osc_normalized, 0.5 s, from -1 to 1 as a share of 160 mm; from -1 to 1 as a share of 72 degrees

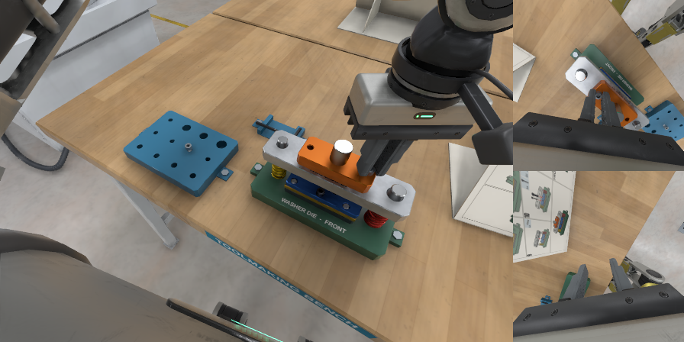R 280 -300 217, 1 0 -100, -91 -42 -1, 41. L 346 -51 143, 0 0 -100, -35 94 0, 12. Base. Head 20 54. Camera 108 25 405, 55 20 -81, 34 -94 0

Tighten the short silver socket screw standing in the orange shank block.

[0.000, 0.000, 0.000, 0.000, 0.000, 0.000, 0.26, 0.000, 0.003, -0.001, 0.000, 0.001, -0.820, 1.00, 0.000, 0.000, 0.000, 0.000, 0.000]
